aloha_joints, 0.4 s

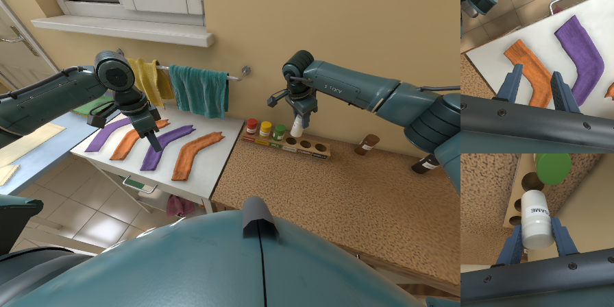R joints 88 20 -89 69 -114 100 -67, 594 -184 921, 16 -38 -91, 91 41 -1, 41. L joints 70 64 -63 117 86 -101 5, 400 288 934, 1 0 -100, 71 70 0, 43. Torso joints 349. Base. Camera 106 11 1273, 64 9 -76, 14 -99 0
[1.229, 1.122, -1.103, 2.037, 1.508, -1.771, 0.084, 0.39, 1.531, 0.355, -1.549, 1.209, -1.997, 1.745, -1.175, 0.37, 0.349, 0.000, 0.000, 0.000]

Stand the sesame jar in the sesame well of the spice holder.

[1.229, 1.123, -1.102, 2.037, 1.508, -1.771, 0.083, 0.39, 1.485, 0.335, -1.571, 1.182, -2.022, 1.697, -1.153, 0.34, 0.349, 0.000, 0.000, 0.000]
